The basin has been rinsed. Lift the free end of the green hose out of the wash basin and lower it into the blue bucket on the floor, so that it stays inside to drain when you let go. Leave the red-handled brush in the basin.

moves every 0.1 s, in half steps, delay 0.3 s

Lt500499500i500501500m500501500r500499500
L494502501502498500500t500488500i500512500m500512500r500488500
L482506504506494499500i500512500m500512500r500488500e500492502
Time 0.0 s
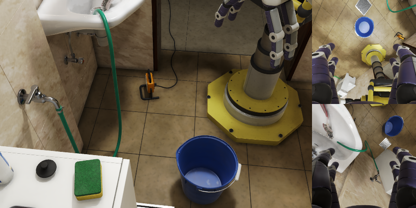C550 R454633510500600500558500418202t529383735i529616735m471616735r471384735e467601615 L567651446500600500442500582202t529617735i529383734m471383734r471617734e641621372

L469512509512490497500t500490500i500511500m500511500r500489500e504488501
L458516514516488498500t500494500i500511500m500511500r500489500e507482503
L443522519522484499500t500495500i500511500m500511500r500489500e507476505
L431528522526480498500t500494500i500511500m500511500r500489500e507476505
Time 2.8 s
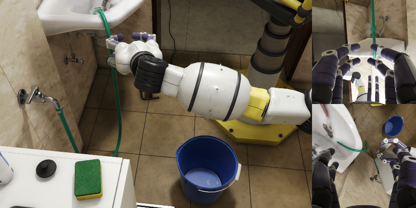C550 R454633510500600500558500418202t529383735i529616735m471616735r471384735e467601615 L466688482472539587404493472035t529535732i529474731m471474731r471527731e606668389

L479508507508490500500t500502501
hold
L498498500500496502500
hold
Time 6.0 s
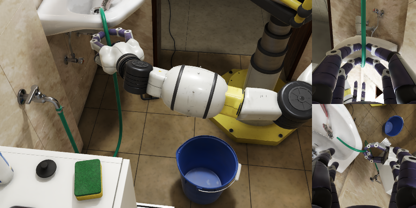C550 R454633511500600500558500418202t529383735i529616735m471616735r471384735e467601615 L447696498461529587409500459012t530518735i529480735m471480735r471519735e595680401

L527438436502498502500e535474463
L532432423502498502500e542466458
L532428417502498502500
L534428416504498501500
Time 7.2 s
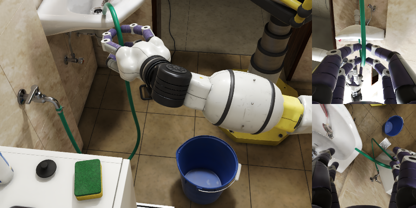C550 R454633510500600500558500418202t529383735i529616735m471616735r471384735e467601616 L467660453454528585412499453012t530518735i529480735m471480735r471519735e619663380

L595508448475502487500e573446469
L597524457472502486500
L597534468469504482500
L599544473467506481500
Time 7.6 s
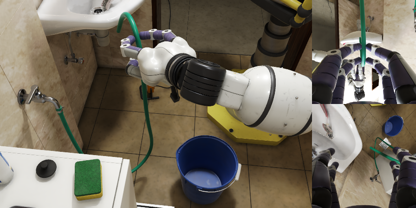C550 R454633511500600500558500418202t529383735i529616735m471616735r471384735e467601616 L484656438455541579413498451012t530518735i529480735m471480735r471519735e634654372

L594552481467506481500
L593556485466506479500
L591562487465506479500
L588564490465504479500
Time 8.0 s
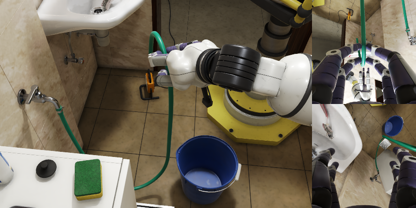C550 R454633511500600500558500418202t529383735i529616735m471616735r471384735e467601616 L505665431460562568412497452012t530518735i529480735m471480735r471519735e650645366

L585570493466504479500e526470498
L583574493466506477500e522472499
L581576494466506479500e513476501
L579578496466504479500
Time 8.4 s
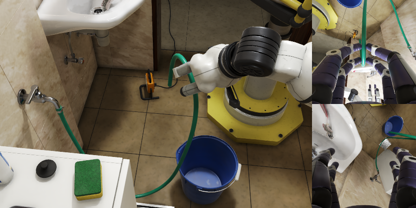C550 R454633510500600500558500418202t529383735i529616735m471616735r471384735e467601616 L524679427469580551412496454012t530518735i529480735m471480735r471519735e662639364

L575584497468504478500
L567584497469504480500
L565592497469504480500
L559594499471504482500
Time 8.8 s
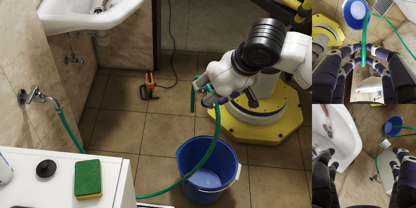C550 R455633510500600500558500418202t529383735i529616735m471616735r471384735e467601616 L542696425481593532410496456012t530518735i529480735m471480735r471519735e669636364

L553600500476504483500e482506500
L548600501480502484500
L538586504485502487500
L530574507488502492500
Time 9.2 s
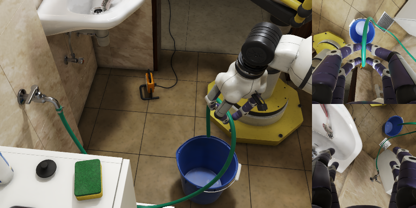C550 R454633510500600500558500418202t529383735i529616735m471616735r471384735e467602615 L557719423493599510409498459012t530518735i529481735m471480735r471519735e669637363

L520556508493500495500
L513540505495500497500
L507520503
hold
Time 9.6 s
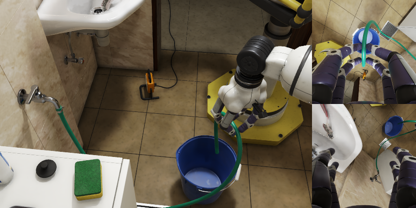C550 R455633510500600500558500418202t529383735i529616735m471616735r471384735e467602615 L564735424499600501408500460012t529518735i529481735m471480735r471519735e666642363

hold
hold
hold
hold
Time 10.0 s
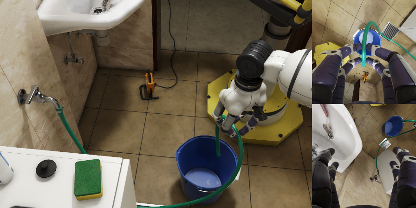C550 R455633510500600500558500418202t529383735i529616735m471616735r471384735e467602615 L565738424499600500408500460012t529518735i529481735m471480735r471519735e666643363

L500498500498498498500
hold
hold
hold
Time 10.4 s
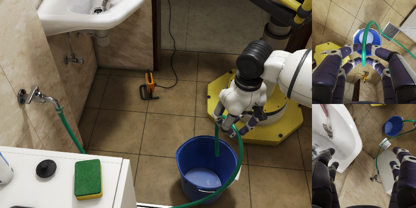C550 R454633510500600500558500418202t529383735i529616735m471616735r471384735e467602615 L565738424500600501408500460012t529518735i529481735m471480735r471519735e666643363

hold
L500500500
hold
hold
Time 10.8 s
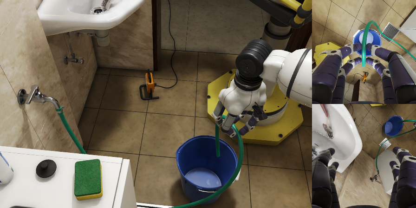C550 R454633510500600500558500418202t529383735i529616735m471616735r471384735e467602615 L565738424500600500409500460012t529518735i529481735m471480735r471519735e665643363

hold
hold
hold
hold
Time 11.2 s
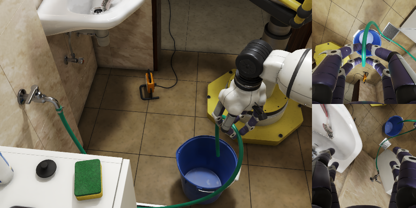C550 R454633510500600500558500418202t529383735i529616735m471616735r471384735e467602615 L565738424500600500409500460012t529518735i529481735m471480735r471519735e665643363

hold
hold
hold
hold
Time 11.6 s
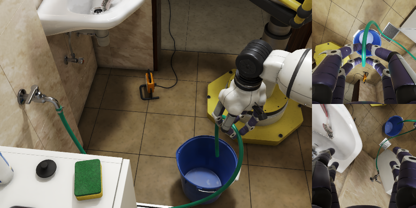C550 R454633510500600500558500418202t529383735i529616735m471616735r471384735e467602615 L565738424500600500409500460012t529518735i529481735m471480735r471519735e665643363

hold
hold
hold
hold
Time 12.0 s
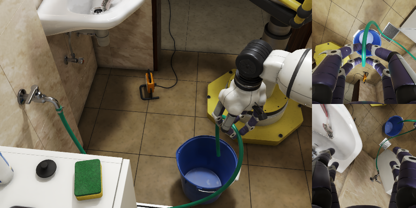C550 R454633510500600500558500418202t529383735i529616735m471616735r471384735e467602615 L565738424500600500409500460012t529518735i529481735m471480735r471519735e665643363

hold
hold
L504522501
L507548505e494514501
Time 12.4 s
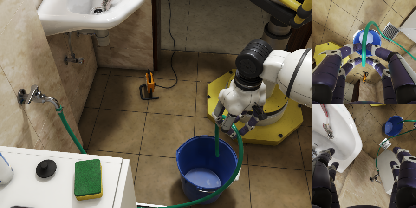C550 R454633510500600500558500418202t529383735i529616735m471616735r471384735e467602615 L565738424500600500409500460012t529518735i529481735m471480735r471519735e665643363

L510578510498500498500e492526500
L511594512e492538500
L516608515e496548499
L516608515e496548501
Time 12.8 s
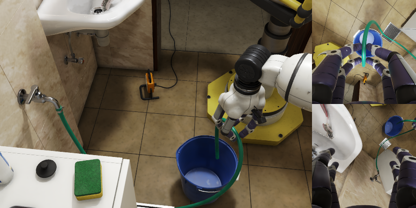C550 R454633510500600500558500418202t529383735i529616735m471616735r471384735e467602615 L565744425500600500409500460012t529518735i529481735m471480735r471519735e665645363

L519602518e497548503
L523602519e497550505
L523602519e501550504
L523598519e501546504
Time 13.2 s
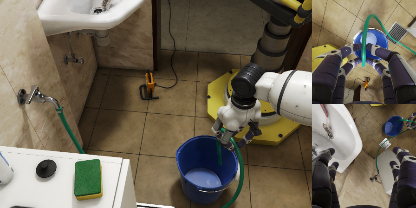C550 R455633511500600500558500418202t529383735i529616735m471616735r471384735e467601615 L569769428502600499408501460012t530518735i529481735m471480735r471519735e662656364

L520586518e501540504
L518580516e499542506
L515570513e499536506
L512556509e501528504
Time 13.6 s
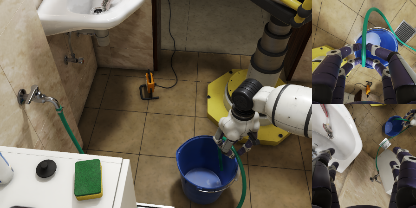C550 R454633510500600500558500418202t529383735i529616735m471616735r471384735e467601615 L573788432502600499409501460012t530518735i529481735m471480735r471519735e661664365

L508538508
L508528506
L502514502
hold
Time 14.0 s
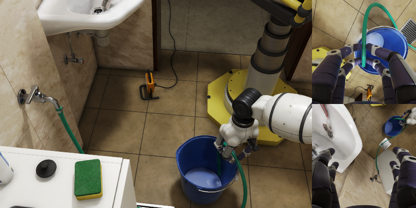C550 R454633511500600500558500418202t529383735i529616735m471616735r471384735e467601615 L576802435501600499409501460012t530518735i529481735m471480735r471519735e660672366

hold
hold
Lt500467483i500546476m500547475r500453475
L500500500502500500500t500478489i500532484m500533484r500467484
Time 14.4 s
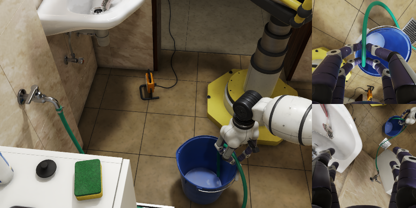C550 R454633510500600500558500418202t529383735i529616735m471616735r471384735e467601615 L577805435501600499409500460012t530518735i529481735m471480735r471519735e660674367

Lt500501496i500504495m500505495r500496495
Lt500517499i500484499m500485499r500516499
Lt500519500i500480501m500481500r500520500
Lt500518502i500480503m500479502r500520502
Lt500506501i500492501m500486501r500509501
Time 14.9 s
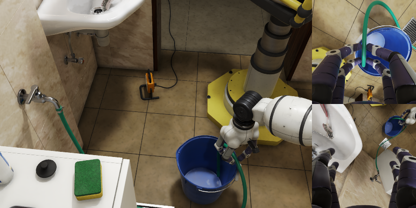C550 R454633510500600500558500418202t529383735i529616735m471616735r471384735e467601615 L577805435501600500409501460015t529521734i529480733m471479734r471520734e660674367

Lm500492500r500502500
L500496500t500505500i500494500m500490499r500506500
L500486500t500518500i500482500m500485500r500518500
L498470500t500518500i500482500r500518500
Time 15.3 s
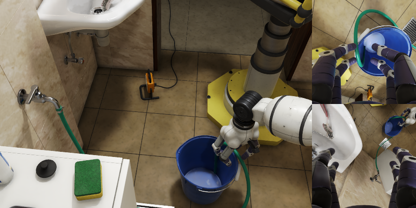C550 R454633510500600500558500418202t529383735i529616735m471616735r471384735e467601615 L577805435501600500409501460052t529539735i529461735m471457735r471539735e660674367

L498450500i500487500
L500434500m500498500e508462492
L500418500
L498402500
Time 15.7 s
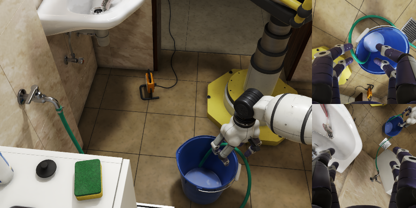C550 R454633510500600500558500418202t529383735i529616735m471616735r471384735e467601615 L577800435500600500409500460084t529556735i529446735m471443735r471555735e661673366

L500398500
L500398500e505448495
L500410500e503450495
L498424498
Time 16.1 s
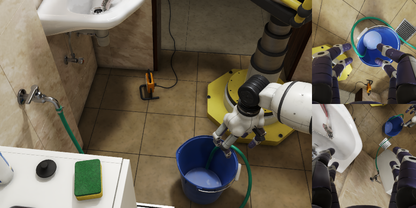C550 R454633511500600500558500418202t529383735i529616735m471616735r471384735e467601616 L577782435499600500409499459089t529557735i529443735m471442735r471557734e664664364

L500446500
L500462500
L498480500
L498494500500500498500
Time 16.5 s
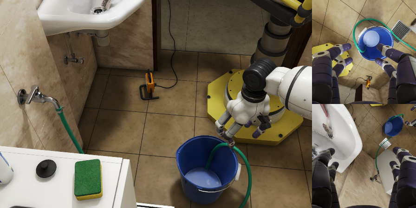C550 R454633510500600500558500418202t529383735i529616735m471616735r471384735e467601616 L577763435499600500409499460089t529557735i529443735m471442735r471557734e667655363

hold
hold
hold
hold
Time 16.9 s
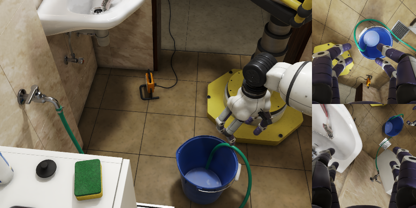C550 R454633510500600500558500418202t529383735i529616735m471616735r471384735e467601615 L577760435500600500409500459089t529557735i529443735m471442735r471557734e667653363

hold
hold
hold
hold
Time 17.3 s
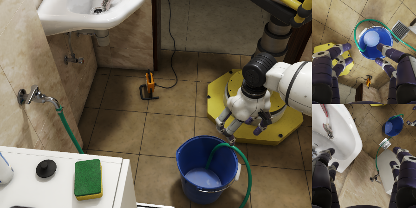C550 R454633510500600500558500418202t529383735i529616735m471616735r471384735e467601615 L577760435501600499409500459089t529557735i529443735m471442735r471557734e667653363

hold
hold
hold
hold
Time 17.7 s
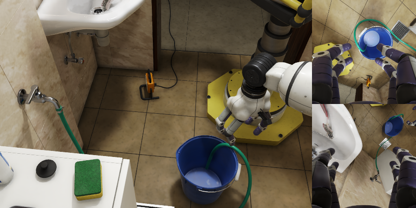C550 R454633510500600500558500418202t529383735i529616735m471616735r471384735e467601615 L577760435501600499409500459089t529557735i529443735m471442735r471557734e667653363

done
